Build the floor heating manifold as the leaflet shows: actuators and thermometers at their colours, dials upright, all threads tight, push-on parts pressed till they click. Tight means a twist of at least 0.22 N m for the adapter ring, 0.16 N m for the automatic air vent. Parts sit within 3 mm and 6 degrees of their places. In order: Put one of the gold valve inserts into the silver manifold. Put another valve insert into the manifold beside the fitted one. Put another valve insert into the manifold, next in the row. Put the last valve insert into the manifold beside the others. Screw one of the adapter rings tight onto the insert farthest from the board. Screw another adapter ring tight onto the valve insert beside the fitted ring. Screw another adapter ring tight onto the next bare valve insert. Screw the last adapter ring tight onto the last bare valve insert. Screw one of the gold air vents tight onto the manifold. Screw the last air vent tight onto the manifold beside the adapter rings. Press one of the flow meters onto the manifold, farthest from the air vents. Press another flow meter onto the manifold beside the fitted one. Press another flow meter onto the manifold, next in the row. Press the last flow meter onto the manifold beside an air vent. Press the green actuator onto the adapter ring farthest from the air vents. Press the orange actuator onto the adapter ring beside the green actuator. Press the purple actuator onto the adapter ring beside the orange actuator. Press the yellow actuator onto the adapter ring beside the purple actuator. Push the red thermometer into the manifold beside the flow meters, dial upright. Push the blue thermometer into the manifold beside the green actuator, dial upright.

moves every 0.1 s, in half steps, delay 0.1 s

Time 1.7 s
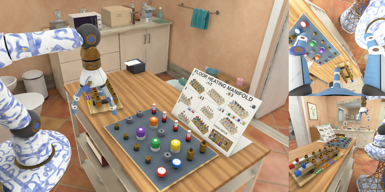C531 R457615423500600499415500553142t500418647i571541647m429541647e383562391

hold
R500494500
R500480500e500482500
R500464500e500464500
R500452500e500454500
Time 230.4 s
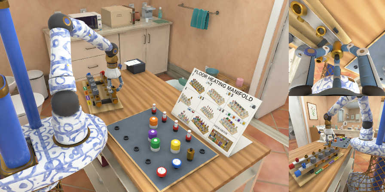C531 R456670548500600500553500415026t500480646i518511646m482511646e410562497

R499504498497606499500
R499504498498604501500
R499504498498604501500
R499504498498606501500e465532520
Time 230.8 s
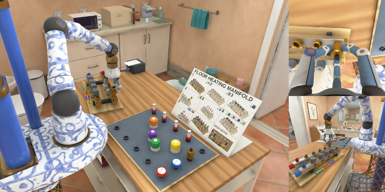C531 R456670548500600501479501402026t500480646i518511646m482511646e403567500

R500504500498582501500
R499504498498540501500
hold
hold
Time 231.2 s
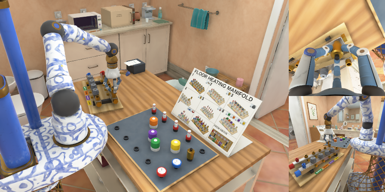C531 R456670548500600500436500423026t500480646i518511646m482511646e397571503

R499504498500500500500t500509496i488494495m511492495
Rt500503499i496498499m504497499
Rt500499500i501500500m499500500
Rt500499500i501501500m499501500
Rt500498500i501501500m498501500
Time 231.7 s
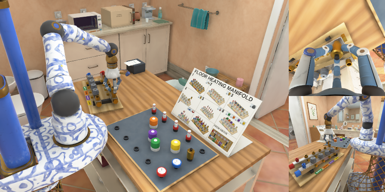C531 R456670548500600501436501423028t500478646i519511646m481511646e397571503

Rt500498500i502501500m498501500
Rt500495500i504503500m496503500
Rt500495500i504503500m496502500
hold
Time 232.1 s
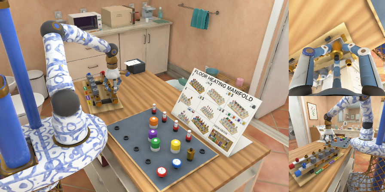C531 R455670548500600500436500423034t500475646i522512646m479513646e397571503

hold
hold
hold
R500498500500492500500
R500498500500456500500
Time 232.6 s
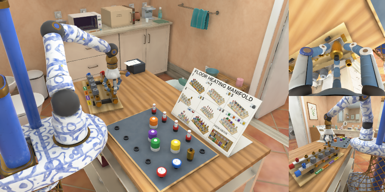C531 R455670548500600500436500423041t500471646i525515646m476514646e397571503

R500498500500416500500
R502498499502396499500
R500498500502390499500
R500498500502392499500
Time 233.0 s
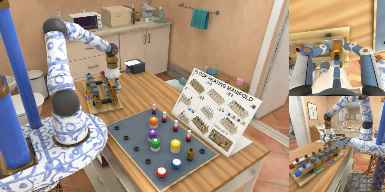C531 R456670548500600500483500402041t500471646i525515646m475514646e402567501

R500498500502392499500
R500498500502392499500e529484487
R500498500502392499500
R500500500500392500500
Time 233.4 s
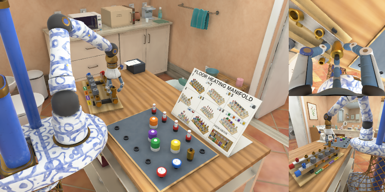C531 R455670548500600500559500419041t500471646i525515646m475514646e409563498

R500498500500392500500
R500498500502392499500
R500498500503392501500
R500498500500392500500
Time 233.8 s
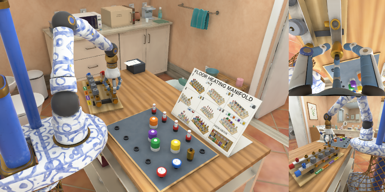C531 R455670548501600500597499476041t500471646i525515646m475514646e416560495

R502500499500392500500e523494493
R500500500500392500500
R500498500502392499500
R500498500502392499500
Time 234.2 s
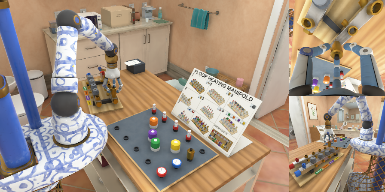C531 R455670548500600500579500562041t500471646i525515646m475514646e421558493

R499500498500392500500
R500500500500392500500
R502498499500392500500
R502498499500392500500
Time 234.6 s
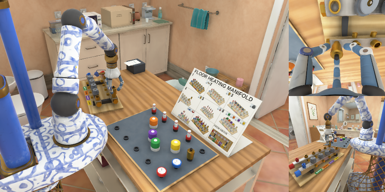C531 R455670548501600500510500599041t500471646i525515646m475514646e427557490

R500500500500392500500e519498493
R500500500500392500500
R500498500500392500500
R500498500502392499500
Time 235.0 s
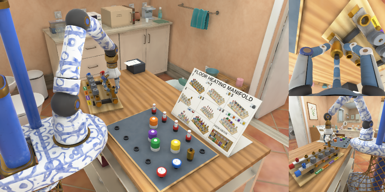C531 R456670548501600500436501577041t500471646i525515646m475514646e432556489

R500500500502392499500t500503500i499499500m502499500
R499500498500392500500t500505500i497498500m504498500
R500498500500400500500
R500498500500436500500t500505500i497498500m504498500
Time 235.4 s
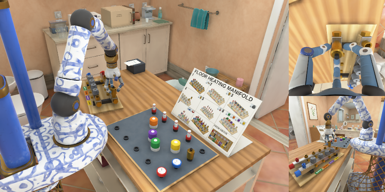C531 R455670548500600500400500507038t500474646i524514646m477513646e438556487

R500500500500476500500t500505500i497498500m504498500
Rt500505500i497498500
Rt500499500i497498500m504498500
Rt500502499i500499500m501499500
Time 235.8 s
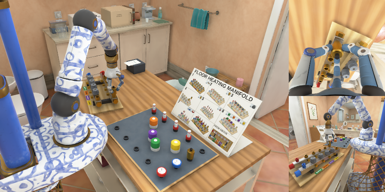C531 R456670548500600500402500478029t500478647i520512646m481512647e440556486

R499502498500508500500t500508496i492495496m508495496
R499502498500544500500t500516493i484491492m516491491e484498504
R500502500500582500500t500519491i479489488m521487487
R500500500500602500500i480489489m520487488
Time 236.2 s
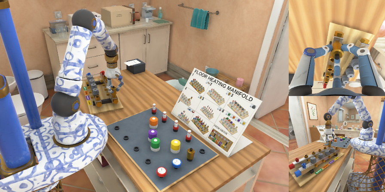C531 R456671548500600500400500500026t500479646i519510646m482511646e438556487

R499500498499606503500t500518492
R499500498499606503500
R498500501498604501500
R498500501500604500500e470502511
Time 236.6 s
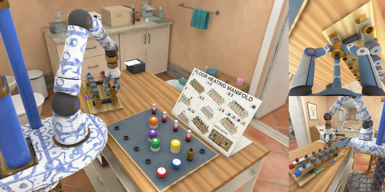C531 R456671548500600500429500570026t500480646i519510645m482511646e434556488

R498502501500604500500
R498502501498606501500
R498502501498606501500
R498502501500604500500
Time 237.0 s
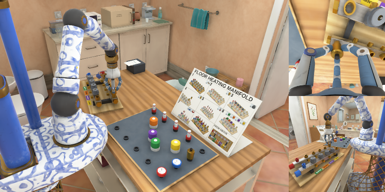C531 R456671547500600500498500600026t500480646i519510645m482511646e429557490

R498502501500606500500
R498502501500606500500i481490490m519486488
R498502501498604501500e470508511
R498502501501604502500
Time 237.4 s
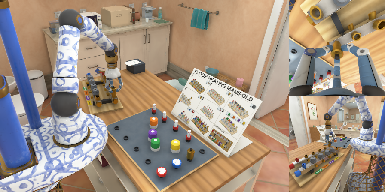C531 R456670547501600500569500572026t500480646i518511645m482511646e424557492

R500502500500606500500
R500502500498606501500
R501504502498604501500
R500504500500604500500e467514514
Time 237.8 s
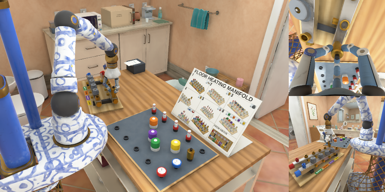C531 R456670548500600500600500503026t500480646i518511645m482511646e418559494

R500504500500606500500
R500504500498606501500
R500504500498604501500
R500504500498604501500
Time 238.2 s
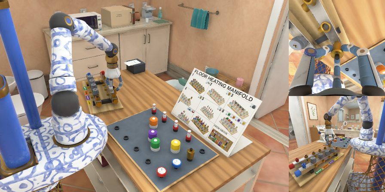C531 R455670548500600500573500432026t500480646i519510645m483511646e411562497

R502504499497600499500t500517492i479492489m518484488e466522517
R502504499497564499500i477494489m516482489
R503504501500524500500
Ri475496489m513480489
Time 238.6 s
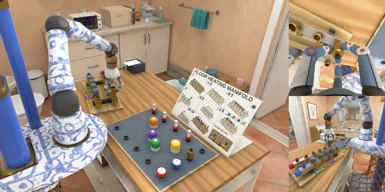C531 R455670548500600500526500403026t500480646i522507645m485513645e405565499

hold
R502504499500504500500i475498489m513479489
R504504499500520500500
R504504499498536501500
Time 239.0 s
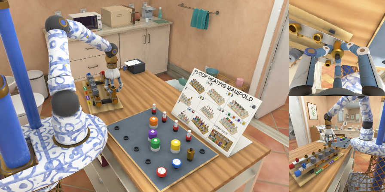C531 R455670548500600501523501403026t500480646i521507645m485513645e405565499

R504504499498528501500i474500489m512478489
hold
Ri474503490m512475488
hold
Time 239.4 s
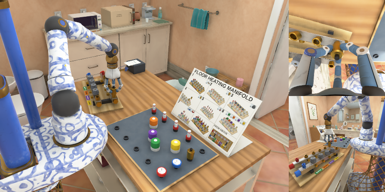C531 R456670548500600500509500400025t500480646i520506645m485514645e404566500

Rt500513494i481500493m512482491
Rt500505498i494498498m504494498
Rt500499500i502497500m500501500
R500504500499502498500i502498500m499501500
Rt500499500i502499500m498501500
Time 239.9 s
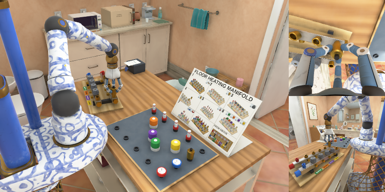C531 R456670548500600500508500400027t500478646i520508645m485515646e404566500

Rt500498500i502500500m498500500
Rt500494500i505503500m494501500
Rt500492500i506507501m492501501
Ri504506501m492500501
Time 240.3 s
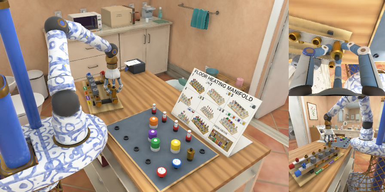C531 R456671548501600500508500400033t500475647i523508646m482516646e404566500

Ri501505501
hold
hold
R500474500m499500500
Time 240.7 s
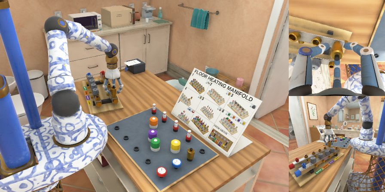C531 R456671548501600500508500400045t500469647i527515647m474516647e404566500

R501448497500498500500
R508442488500492500500
R519452478500482500500
R538464460500470500500
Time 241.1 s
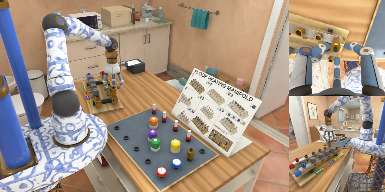C531 R457661546501600500512500401046t500469647i527515647m473516647e404562496

R555476441500458500500
R565488429500452500500e542472469
R569498423500450500500
R569504423500450500500
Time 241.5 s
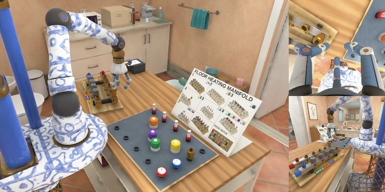C531 R468657533500600501542501409046t500469647i527515647m473516647e412556488

R571506420499450498500
R571508420499450498500
R569508423499448498500
R572510424499448498500
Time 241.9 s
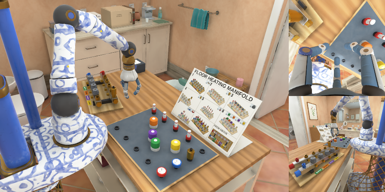C531 R483659516500600501572501431046t500469647i527515647m473516647e423551482

R569510423499450498500
R571510422499450498500
R571508422499448498500
R571510422499448498500
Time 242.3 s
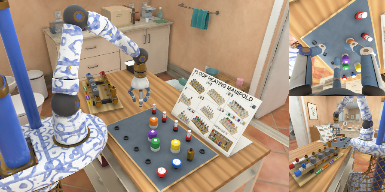C531 R498661499500600500593500462046t500469647i527515647m473516647e433551478

R569510423499450498500
R569510423499450498500
R569510423499448498500
R571510422500448500500e558518489
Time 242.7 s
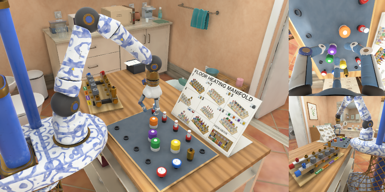C531 R510663484500600500600500494046t500469647i527515647m473516647e445552475

R571510422500450500500e559520486
R571510422501450497500e561520479
R569508423501448497500
R569508423499448498500
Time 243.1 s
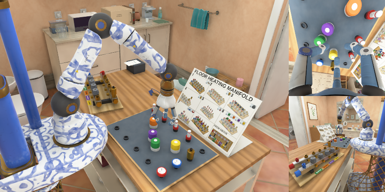C531 R527666465499600501593500536046t500469647i527515647m473516647e458557472

R571510422499450496500
R571512420500450496500
R567512422501450497500
R565516429499458498500
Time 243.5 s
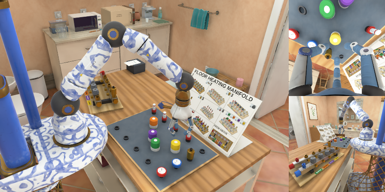C531 R541668448500600500573500568046t500469647i527515647m473516647e472562464

R558520438499468498500
R541526455501482497500
R525528469
R512518487
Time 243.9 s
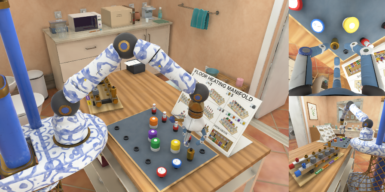C531 R552673436499600501558500581046t500469647i527515647m473516647e483570456

R505506496499500498500
hold
hold
R498510501
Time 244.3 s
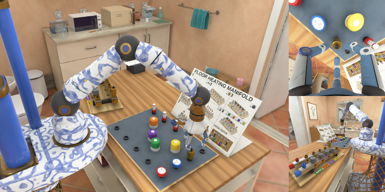C531 R553674434500600500558500581046t500469647i527515647m473516647e484572455

R498520501
R498534501
R498544501
R500542500
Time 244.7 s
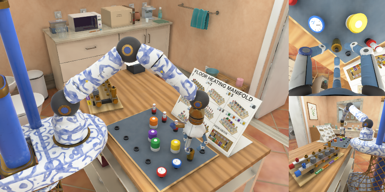C531 R553680435500600500558500581046t500469647i527515647m473516647e486574455

R500532500
R500518500
hold
hold
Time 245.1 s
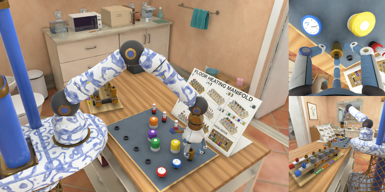C531 R553686435500600500558500581046t500469647i527515647m473516647e488577454

Rt500503500i497499500m502498500
Rt500505500i495498500m504497500
Rt500505500
Rt500505500i496497500m504498500
Rt500505500i496497500m504498500
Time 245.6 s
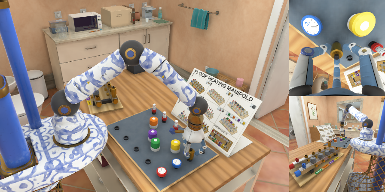C531 R553686435500600500558500581037t500474647i522513647m477513647e488577454

Rt500505500i496497500m504498500
Rt500505500i495497500m504498500
Rt500500499i495497500m501500500
Rt500503498i496498498m504497498
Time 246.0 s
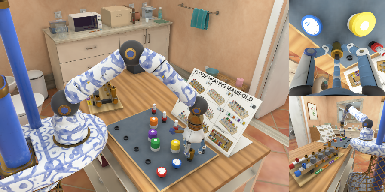C531 R553686435500600500558500581029t500478647i519511647m480512647e488577454

Rt500508497i491495495m510494495
Rt500511496i489494494m513492494
hold
hold
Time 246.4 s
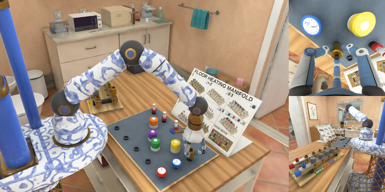C531 R553686435500600500558500581027t500479646i518510646m480511646e488577454

hold
R500482500i489493494e495494508
R498466501500498500500m513492494
R495450508500488500500t500510496i488493494
R489440515498478501500t500511495m514492493
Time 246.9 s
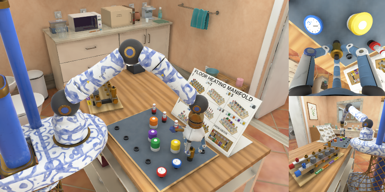C531 R553682435500600500558500582026t500479646i517510646m481511646e487575455

R475440531498468501500t500512495i486492493m515491493
R461446549500460500500t500513495i485491492m516490492
R448460566500454500500
R441472577500452500500
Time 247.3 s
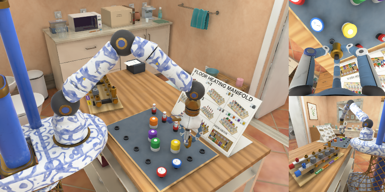C531 R548671441500600500538500592026t500479646i517510646m481511646e479566457

R436482581500452500500
R433488583501450502500
R428490580499448503500
R425492579498450501500
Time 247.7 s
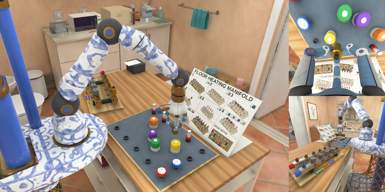C531 R535666458501600500503500600026t500479646i517510646m481511646e467558460

R422492576500450500500
R422492572501450502500
R422492570501450502500e452480507
R417492569501450502500
